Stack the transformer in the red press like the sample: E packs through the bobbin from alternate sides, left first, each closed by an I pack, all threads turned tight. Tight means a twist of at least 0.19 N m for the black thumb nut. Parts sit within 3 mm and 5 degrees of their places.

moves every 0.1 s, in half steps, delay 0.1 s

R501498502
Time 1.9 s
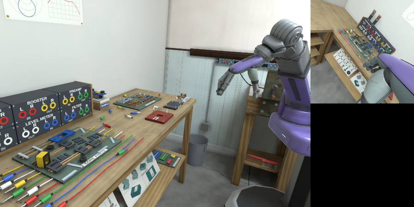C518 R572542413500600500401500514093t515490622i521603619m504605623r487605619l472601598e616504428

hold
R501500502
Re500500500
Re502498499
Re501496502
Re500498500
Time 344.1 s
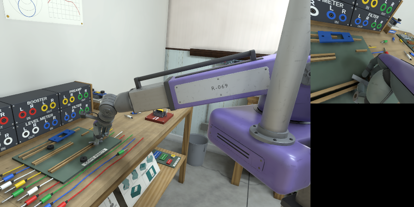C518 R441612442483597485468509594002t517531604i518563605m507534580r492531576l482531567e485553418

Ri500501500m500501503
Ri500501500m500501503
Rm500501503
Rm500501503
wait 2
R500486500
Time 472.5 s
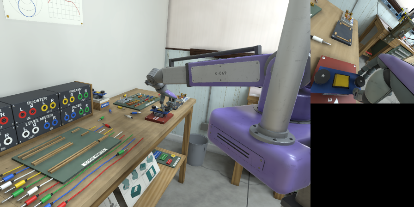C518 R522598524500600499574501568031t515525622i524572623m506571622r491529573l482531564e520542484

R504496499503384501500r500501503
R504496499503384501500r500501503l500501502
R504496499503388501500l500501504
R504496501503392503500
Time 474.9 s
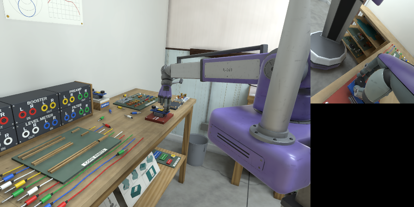C518 R522598524500600500490500400018t516531622i524563623m506564623r491531577l482532568e532544530

R502498499500514500500i499490498r500499496l502500496
R502498499500536500500t499515495r500499496l501500496
R502500499500568500500r500499496l501499496
R502500499500594500500i498492498r500499496l500499496
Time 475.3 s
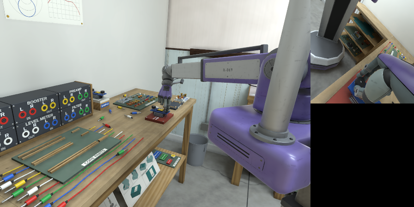C518 R522598524500600500480500402017t515531622i524562623m506564623r492529572l484531563e535544530

R502498499501608502500r500499496
R502498499501612502500t502516494r500499496l500500498
R502500499501614502500r500500496l500501498
R502500499500614500500
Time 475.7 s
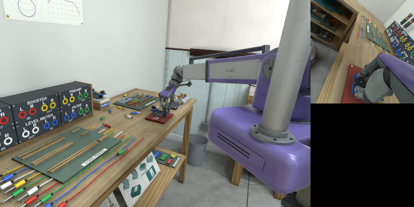C518 R522598524500600500423500436017t514531622i524562623m506564623r492528568l483530558e550543521

R502498499502614499500
R502498499502616499500r500500497
R502500499503614501500
R502500499503612501500
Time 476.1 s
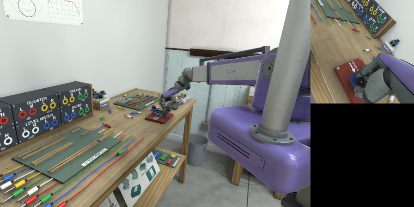C518 R522599524501600499400501510017t514531622i524562623m506564623r492528565l483531557e558543502

R504500499502610499500
R502500499502604499500
R502500499502600499500
R502500499501598497500
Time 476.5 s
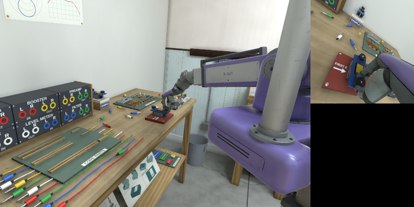C518 R522599524500600499434501575017t514532621i524562623m506565623r492528565l483531556e554542484

R502500499501600497500
R502500499501606497500
R502500499501612497500
R502500499499614498500t503515495r500501498
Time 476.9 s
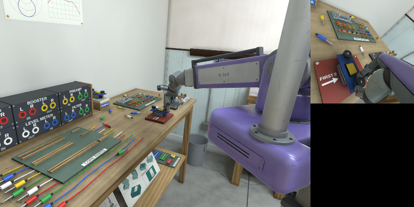C518 R522599524499600500496500600017t514532621i524562623m506565623r492528565l483531556e541542476

R502500499499616498500
R502500499499616496500
R502500499499616496500
R502500499497616497500
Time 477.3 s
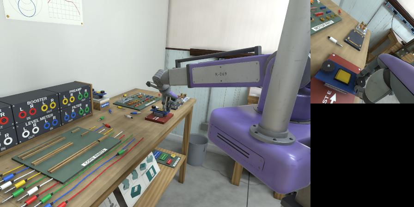C518 R522599524498600501567500574017t515531621i524562623m506565623r492529564l483531556e523543481

R502500499497616499500
R502500499496616499500
R502500499496610499500t501511497i499494499m500494498
R499500498495592498500t500503499i500498500m500498500r500500499
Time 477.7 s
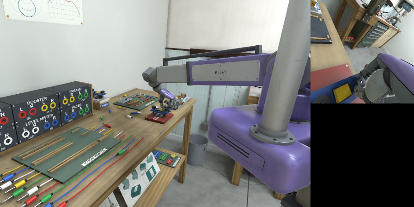C518 R522599524499600502600501506017t515531621i524562623m506564623r492529564l483531556e511543499

R499498498495562498500t500499500i500501500m500501500r500500501
R499498498497512499500r499500500
R501496497498466501500i499501500m500501500r500500499
R501496496498424501500t500499500r500500499
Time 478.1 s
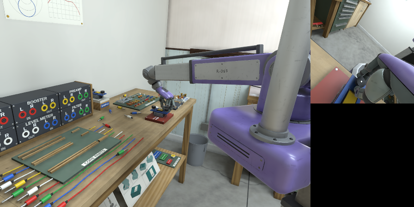C518 R522599524500600501593500463020t515530622i524564623m506566623r492529565l483531557e509544511

R501496497498398501500t500496500i500503500m500503500
R501498497500386500500t500495500i500507500m500504500r500500503l500500502
R501496497502384499500t500497500i500507499l500500508
R501496497502384499500i500503499m500501500r499501509l499500510
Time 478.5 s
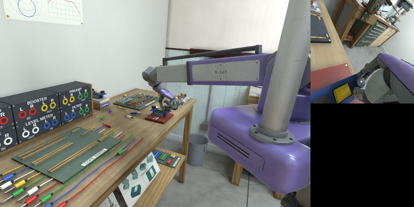C518 R522599524499600500597501523027t515526622i524568624m506569623r492529565l483531557e512543495

R503496497502382499500l500500505
R505498496500384500500i500498500l500500505
R505498496500384500500r500501503l500500504
R504498499502386499500r500501503
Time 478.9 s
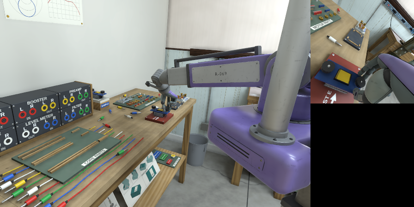C518 R522598524500600499553501585030t515525622i524571623m507570623r491530574l482531565e526542479

R504496501503386501500l500501502
R504496501503390501500r500501502l500501502
R507496502503396501500
R505498502501398502500l500501502
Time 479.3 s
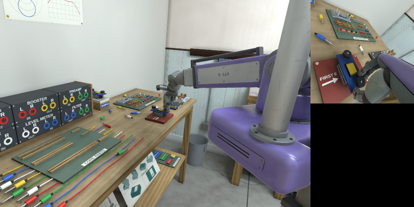C518 R522598523500600499480501598030t515525622i524570623m507570623r492531577l482531569e544542477

R505498502501400502500
R503498501501396502500
R503498501501390502500
R501498502499384503500
